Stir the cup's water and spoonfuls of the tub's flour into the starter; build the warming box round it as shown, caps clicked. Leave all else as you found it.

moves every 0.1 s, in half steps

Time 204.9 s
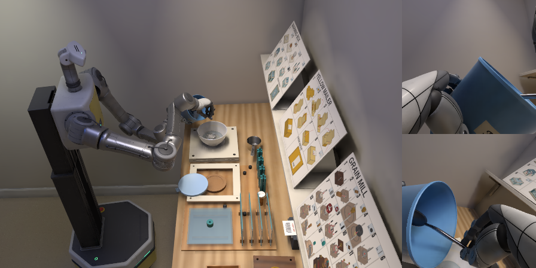C539 R488803670517597516573477565002t517542634i525560635m506560633r489557631e440777561 L463815696574540554512571431104t508514630i525378628m507379631r489381629e369842707

R532476460505500504500t495518494 Lt493473502
R536476455504500502500t495518493 Lt493473502
R537474453504500502500t495518493 Lt493473502
R534474456504500502500t494518493e498472471 Lt493473502
R534474456502502503500t494518493 Lt493473502
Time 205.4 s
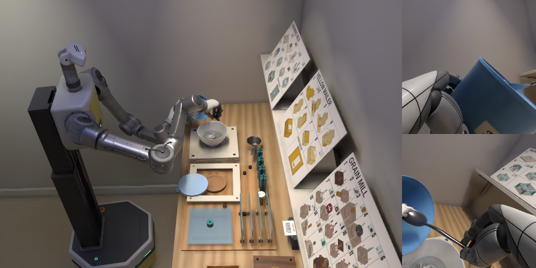C539 R498797658514597520573476564002t517542634i525560635m506560633r489557631e438771551 L463815696574540554512571431104t508514630i525378628m507379631r489382629e369842707

R536476455t494518493 Lt493473502
R537478456t494518493 Lt493473502
R529486465502500499500t494518493 Lt493473502
R512492483t494518493 Lt493473502
R500496497500500500500t494518493 Lt493473502
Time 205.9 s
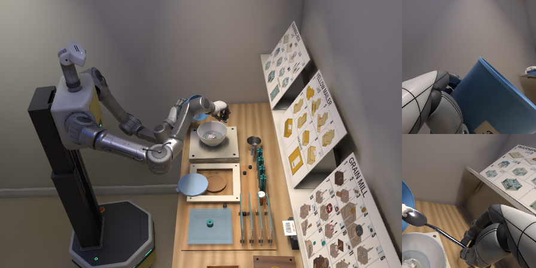C539 R506793648513597521574476563002t517542634i525560635m506560633r489557631e437767546 L463815696574540554512571431104t508514630i525378628m507379631r489382629e369842707

Rt494518493 Lt493473502
Rt494518493m500498500 Lt493473502
R496498501t494518493 Lt493473502
R498500497499500498500t494518493 Lt493473502
R509512483494500495500t494518493m500498499 Lt493473502
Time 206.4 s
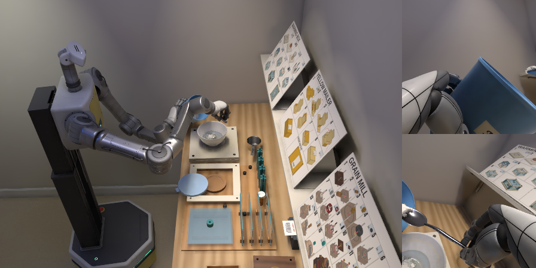C539 R507793648513597521574476563002t517542634i525560635m506560634r489557632e437767546 L463815696574540554512571431104t508514630i525378628m507379631r489382629e369842707

R522522470487500490500t494518493 Lt493473502
R526528465485500487500t494518493 Lt493473502
R521528468483500485500t494518493 Lt493473502
R508522484479500483500t494518493 Lt493473502i500516505
R496516501474500480500t494518493 Lt493473502
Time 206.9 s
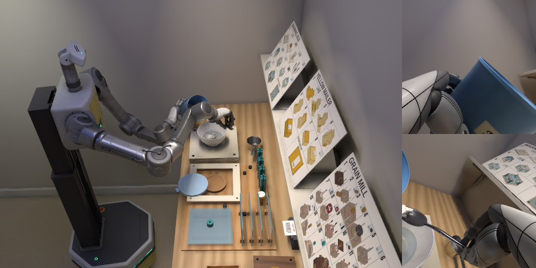C539 R513801640525597506571477567002t517542634i525560635m506560634r489557632e436768545 L463815696574540554512571431104t508514630i525378628m507379631r489381629e369842707

R490510513472500476500t494518493 Lt493473502r501509502
R487506515470502478500t494518493 Lt493473502
R484498518468504482500t494518493 Lt493473502
R483490521465506484500t494518493e521474550 Lt493473502
R483486524463508488500t494518493 Lt493473502r500510503
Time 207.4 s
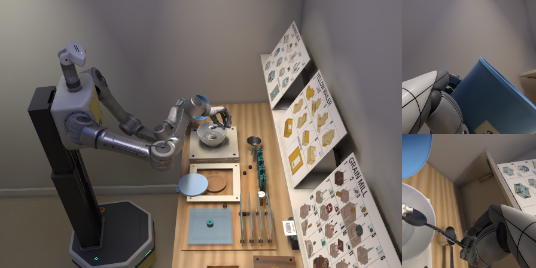C539 R511802643542588477569485571002t517542634i525560635m506560634r489557632e440766553 L463815696574540554512571431104t508514630i525378628m507379631r489382629e369842707

R483484524464510490500t494518493 Lt494473502
R483484524466510489500t494518493 Lt494473502
R481486525465510487500t494518493 Lt494473502r501508502
R478486527465512487500t494518493 Lt494473502
R476484528467514487500t494518493 Lt494473502
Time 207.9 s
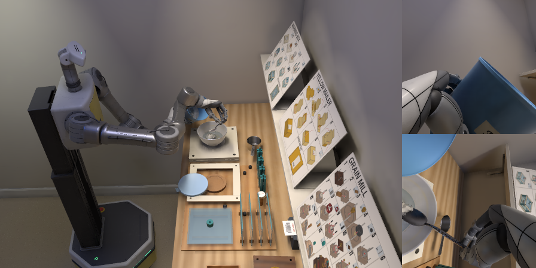C539 R507798648548570447575500566002t517542634i525560635m506560634r489557632e445760572 L463815696574540554512571431104t508514630i525378628m507379631r489381629e369842707

R478484527471512489500t494518493 Lt494473502
R480488523475510491500t494518493 Lt494473502r500509502
R484492515482508494500t494518493 Lt494473502
R490494510489506496500t494518493 Lt494473502m499515503
R495496504t494518493 Lt494473502i499516504r501510503
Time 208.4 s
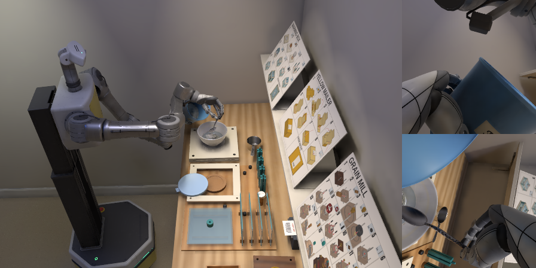C539 R503795652547554430581507559002t517542634i525560635m506560634r489557632e445758586 L463815696574540554512571431104t508514630i525378628m507379631r489382629e369842707

Rt494518493 Lt494473502
R499494493504496499500t494518493 Lt494473502
R503492490510492500500t494518493e502494473 Lt494473502r500508502
R506488485515490503500t494518493 Lt494473502
R508486481520486502500t494518493 Lt494473502
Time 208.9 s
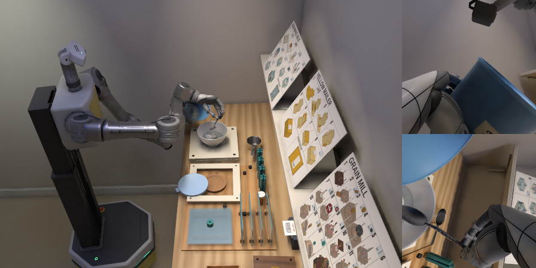C539 R504793651550558436578503563002t517542634i525560635m506560634r489557632e446756581 L463815696574540554512571431104t508514630i525378628m507379631r489382629e369842707

R512484476524482502500t494518493 Lt494473502
R512482473526480505500t494518493 Lt494473502
R512480473528480504500t494518493 Lt494473502
R512480476529482505500t494518493 Lt494473502
R506482485529488511500t494518493 Lt494473502
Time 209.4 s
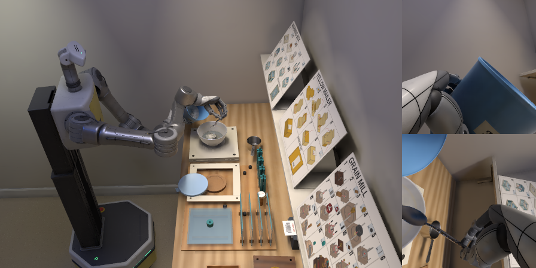C539 R508790646556573461566489574002t517542634i525560635m506560634r489557632e443758561 L463815696574540554512571431104t508514630i525378628m507379631r489382629e369842707

R501484494528494516500t494518493 Lt494473502
R498486501528498519500t494518493e493500475 Lt494473502
R496484505529500521500t494518493e494498479 Lt494473502
R494484505527500522500t494518493 Lt494473502m500514502
R494486502526500520500t494518493 Lt493473502
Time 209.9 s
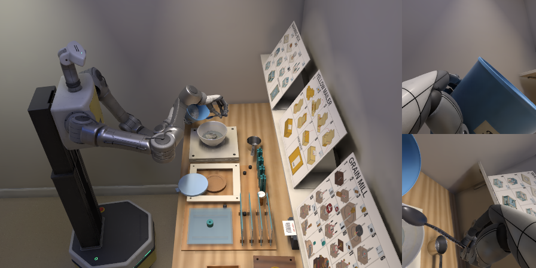C539 R508787647544588482566482573002t517542634i525560635m506560634r489557632e441758553 L463815696574540554512571431104t508514630i525378628m507379631r489382629e369842707

R495490504522500516500t494518493 Lt493473502
R497492502518500514500t494518493 Lt493473502
R497492502513500510500t494518493 Lt493473502
R497494502508500507500t494518493 Lt493473502r501508502
R496496501t494518493 Lt493473502
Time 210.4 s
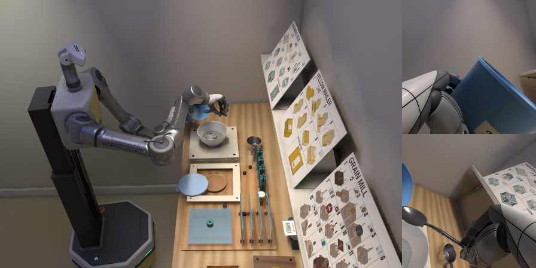C539 R507785648532595498569479569002t517542634i525560635m506560634r489557632e440759551 L463815696574540554512571431104t508514630i525378628m507379631r489382629e369842707

R496496501501500502500t494518493 Lt493473502
Rt494518493 Lt493473502
R497498500t494518493 Lt493473502
Rt494518493 Lt493473502
Rt494518493 Lt493473502
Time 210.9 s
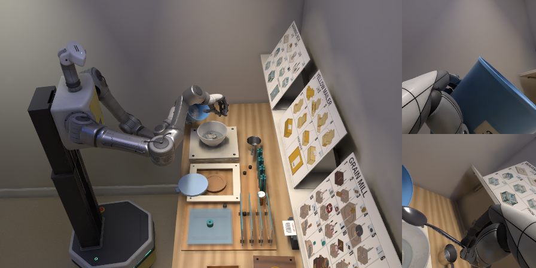C539 R507785648531595498569479569002t517542634i525560635m506560634r489557632e440759551 L463815696574540554512571431104t508514630i525378628m507379631r489382629e369842707

R492502509498500497500t494518493 Lt493473502
R482510522495500494500t494518493 Lt493473502
R468520537491500492500t494518493 Lt493473502
R459528552486500488500t494518493 Lt493473502
R455532560483500488500t494518493 Lt493473502
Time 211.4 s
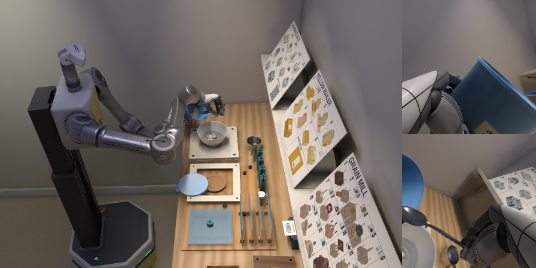C539 R501790655537593492568479570002t517542634i525560635m506560634r489557632e442762557 L463815696574540554512571431104t508514630i525378628m507379631r489382629e369842707

R452534562482498486500t494518493 Lt493473502
R456532554486498488500t494518493m500497498e509512557 Lt493473502
R465526543490500490500t494518493e506508551 Lt493473502
R472520532494500495500t494518493 Lt493473502
R477520526496500498500t494518493m500498499 Lt493473502
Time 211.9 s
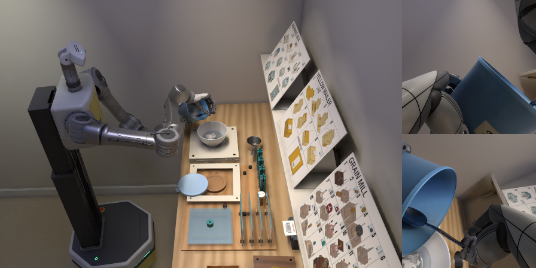C539 R492798668545587481566482573002t517542634i525560635m507560633r489557632e444765571 L463815696574540554512571431104t508514630i525378628m507379631r489382629e369842707

R479522522t494518493 Lt493473502
R480522520t494518493 Lt493473502
R480520520499500498500t494518493 Lt493473502
R479520522t494518493 Lt493473502
R480520520t494518493 Lt493473502
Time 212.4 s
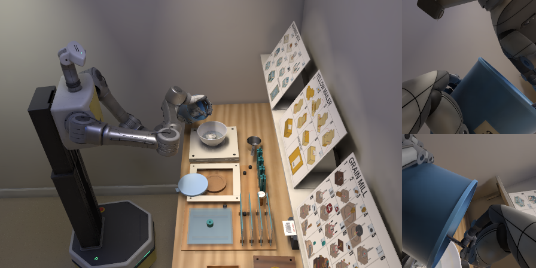C539 R488803674546587480566482573002t517542634i525560635m507560633r489557632e444770577 L463815696574540554512571431104t508514630i525378628m507379631r489382629e369842707

R482518516501498502500t494518493 Lt493473502
R487512513506498505500t494518493 Lt493473502
R492504506512500509500t494518493 Lt493473502
R494500502517500512500t494518493 Lt493473502
R496498498521500517500t494518493 Lt493473502
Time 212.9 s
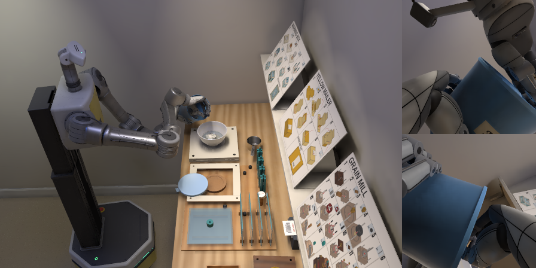C539 R484808678541590487566480572002t517542634i525560635m507560633r489557632e443774578 L463815696574541554512571431104t508514630i525378628m507379631r489382629e369842707

R499498496526500520500t494518493 Lt493473502
R500496497527500522500t494518493i498488495e494516469 Lt493473502
R502494493525500519500t494518493 Lt493473502
R507488487521500517500t494518493 Lt493473502
R511486479518500514500t494518493 Lt493473502
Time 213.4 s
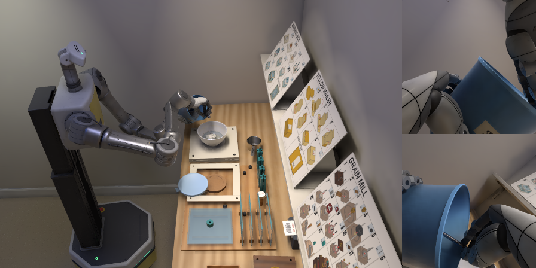C539 R485807677523597508570478567002t517542634i525560635m507560633r489557632e441778569 L463815696574541554512571431104t508514630i525378628m507379631r489382629e369842707

R516482472513500510500t494518493 Lt493473502
R521480468511500507500t494518493 Lt493473502
R524480466509500505500t494518493 Lt493473502
R526480462506500505500t494518493 Lt493473502
R530476457504500505500t494518493 Lt493473502
